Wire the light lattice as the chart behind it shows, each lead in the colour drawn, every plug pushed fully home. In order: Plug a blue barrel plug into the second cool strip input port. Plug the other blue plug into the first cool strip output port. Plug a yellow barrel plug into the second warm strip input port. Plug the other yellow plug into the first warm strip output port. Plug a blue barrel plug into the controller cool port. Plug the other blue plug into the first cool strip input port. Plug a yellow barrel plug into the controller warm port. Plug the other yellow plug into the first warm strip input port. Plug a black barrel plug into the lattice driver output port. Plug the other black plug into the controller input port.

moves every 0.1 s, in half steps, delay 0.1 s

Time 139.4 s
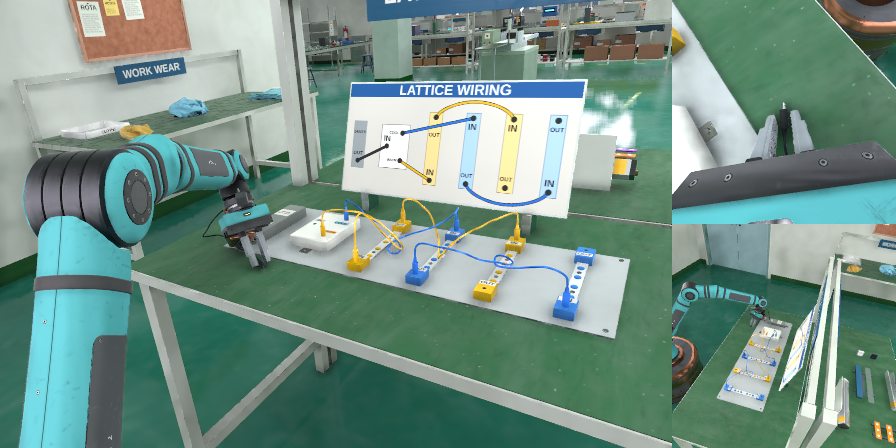C523 R444627497529585456417500445021

hold
hold
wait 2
R501478498505504503500
R500458500509510504500
R497436501519518510500
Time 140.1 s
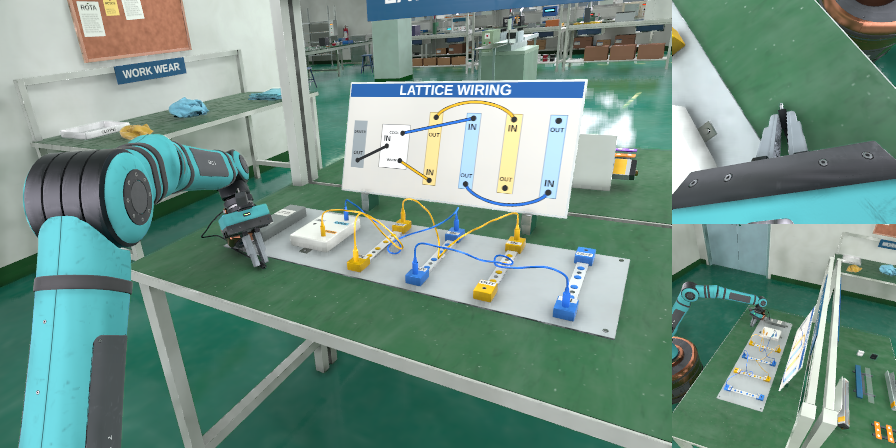C523 R444627497528585456416500445011

R494426501526526514500
R493420503532530517500
R494418506534534517500
R495418506535534515500
R497418507537534514500
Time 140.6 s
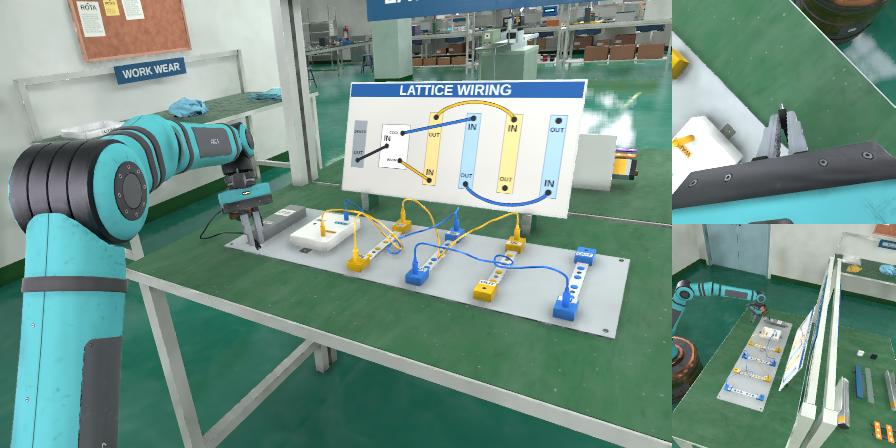C523 R443613498514594468408500460011

R501416509538534512500
R504416514539534508500
R511418520540536507500
R518422529540534505500
R526428537540534505500
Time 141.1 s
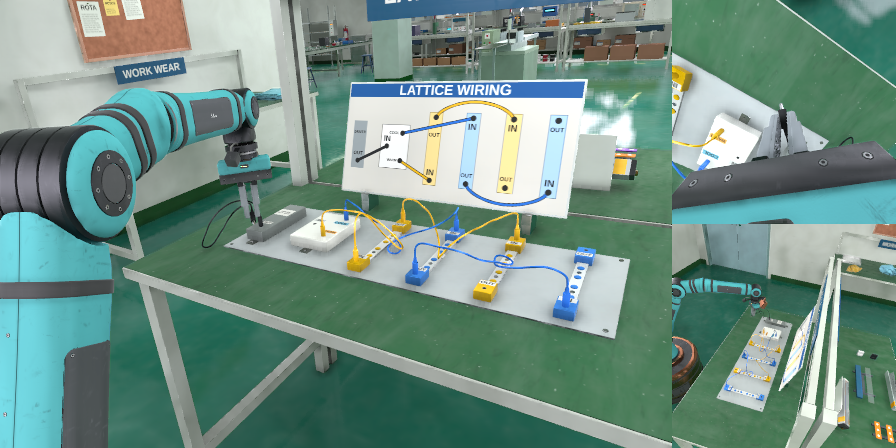C523 R443597501502600492401500484011

R535436546540534503500
R544448555538534501500
R551460561538534499500
R556472566540534495500
R557482568540534493500
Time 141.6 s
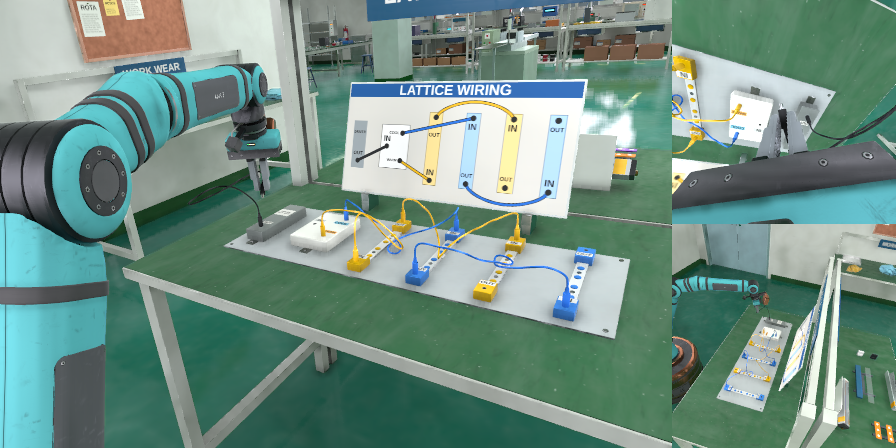C523 R451584512502598521401500510011

R559492567539534491500
R561502566539534489500
R560514564538534487500
R557524561537534485500
R551538552537534484500
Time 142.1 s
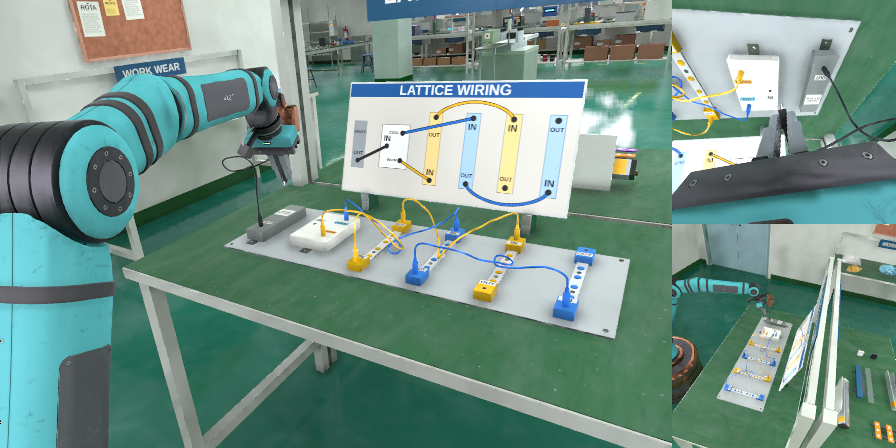C523 R462584525514590542405500532011

R545548545536534482500
R539560533535536480500
R531566525534534478500
R523570517533534477500
R515572509533532477500
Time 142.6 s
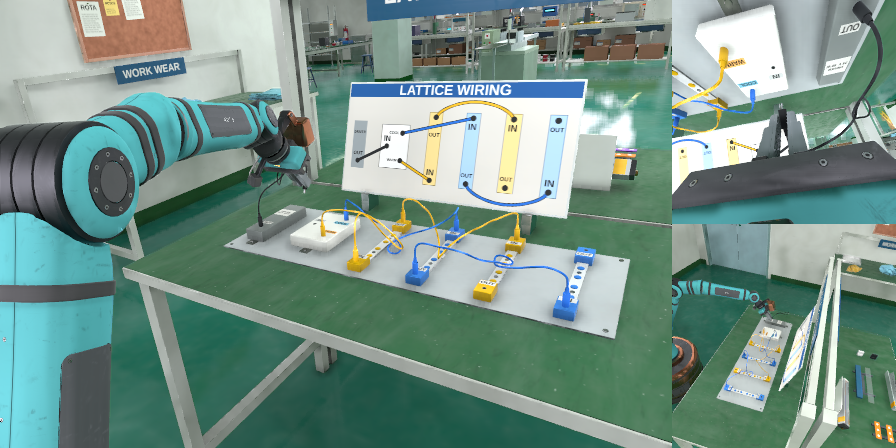C523 R472594534536574556416500554011

R510566503528530477500
R506558501525526480500
R504548499518520484500
R503542500513514488500
R503528497
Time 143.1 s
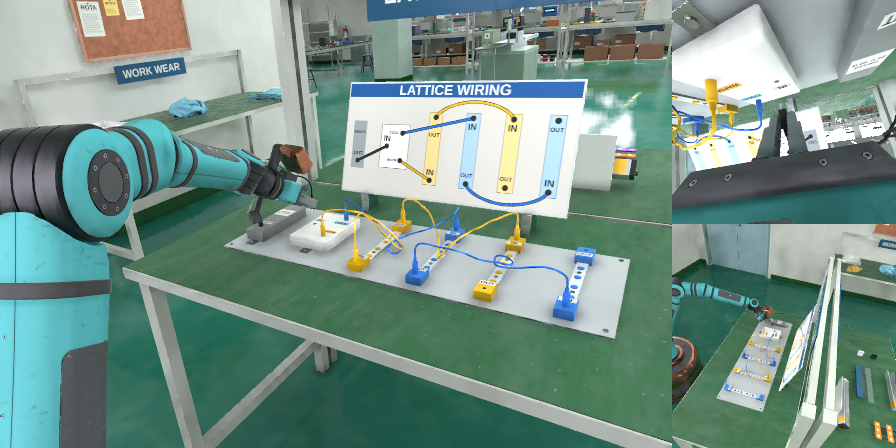C523 R474607535558556559428500570011

hold
R501500496501502499500
hold
hold
hold
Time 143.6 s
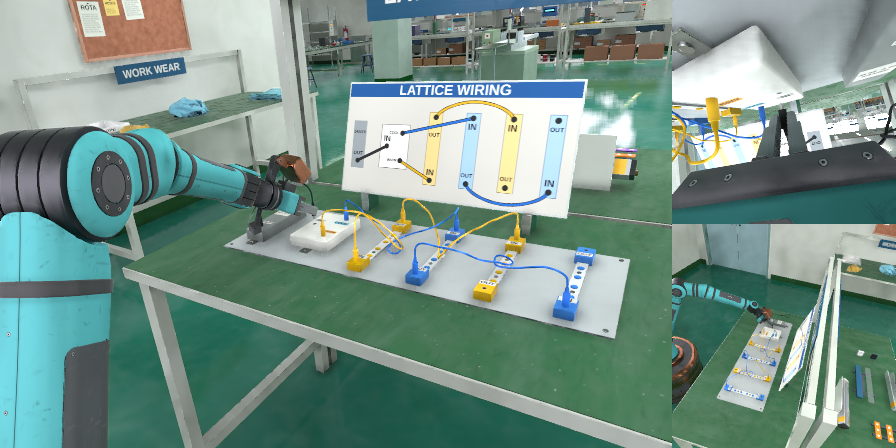C523 R474611535562552559431500572011

hold
hold
hold
hold
R501504499
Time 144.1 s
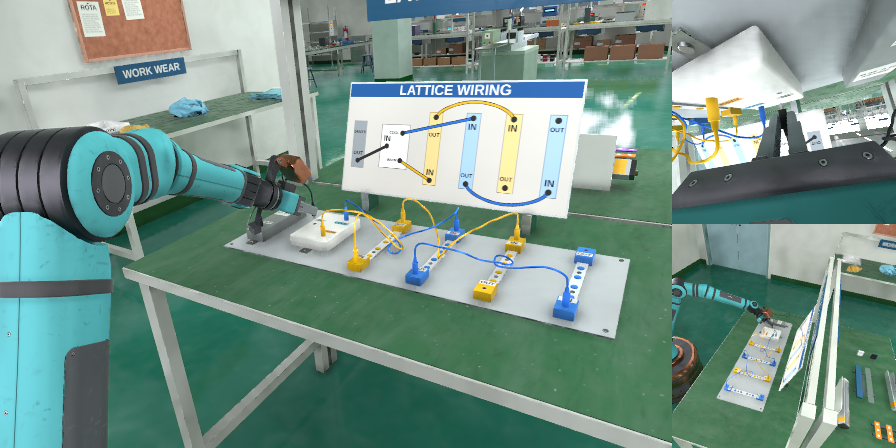C523 R474611535562552559431500572011

R500510500
R500514500
R501514499
R501512499
R501510499
